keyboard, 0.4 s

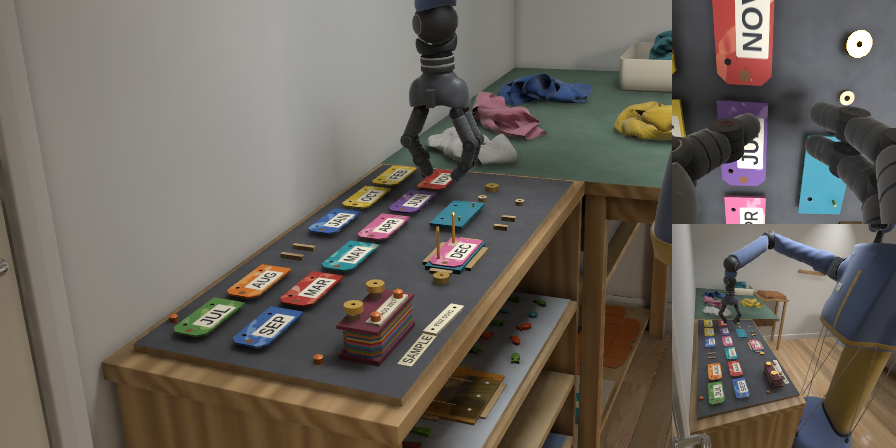R 162 540 1679, 3 100 -2, 89 -3 -45, 40, tips 0 -32 177, 15 30 178, -15 30 178. Base. Camera 617, -2 36 93, 100 6 0

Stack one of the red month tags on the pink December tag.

> d3 f16 w71
